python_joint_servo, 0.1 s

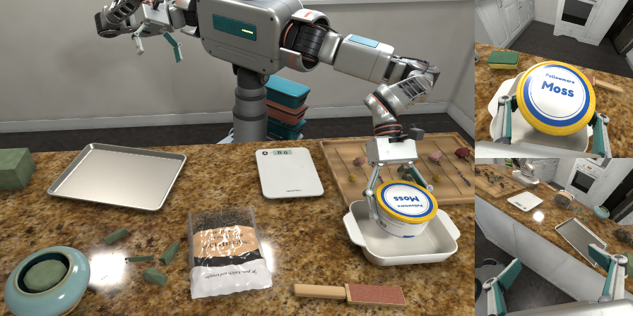R joints 82 44 -47 138 -124 90 -27, 442 -59 221, 40 68 -62, 89 -13 43, 144. L joints 124 105 -110 107 -155 81 30, 481 806 90, 52 54 -66, 72 -69 0, 115. Torso joints 249. Camera 1165 903 711, -59 -52 -62, -65 76 -1
right.servo_j([1.435, 0.775, -0.816, 2.415, -2.165, 1.569, -0.478])
right.gripper.move(0.144)
left.servo_j([2.163, 1.837, -1.917, 1.867, -2.709, 1.417, 0.517])
left.gripper.move(0.115)
torso.move(0.249)

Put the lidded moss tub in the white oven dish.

right.servo_j([1.434, 0.777, -0.816, 2.416, -2.165, 1.568, -0.478])
left.servo_j([2.168, 1.876, -2.005, 1.869, -2.729, 1.321, 0.582])
left.gripper.move(0.104)
